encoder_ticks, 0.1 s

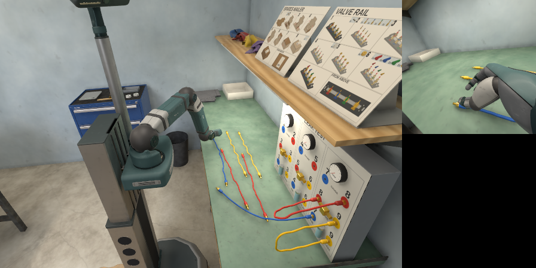R joints -57 74 86 -42 67, 412 606 72, -14 80 -58, 99 17 0, 12, tips 15 27 124, 15 66 126, 7 44 75. Torso joints 780. Base. Camera 264 -769 909, 3 86 -52, 100 -7 -6
1402,2893,3023,1569,2806,12,15,27,124,15,66,126,7,44,75,780,0,0,2048

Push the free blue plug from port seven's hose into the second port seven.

1402,2881,3036,1568,2806,14,15,24,124,15,69,125,7,44,75,781,0,0,2048
